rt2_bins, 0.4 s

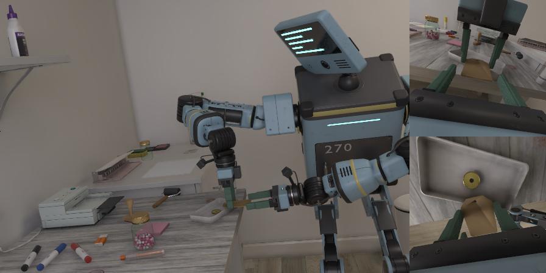R 357 -426 38, 0 1 -100, -100 -1 0, 60. L 355 -362 32, 1 -100 -7, -100 -1 0, 83. Camera 1734 -207 494, -97 -19 -16, -17 97 -14

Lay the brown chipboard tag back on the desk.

0 152 112 138 128 128 128 128 129 163 135 128 128 128 62
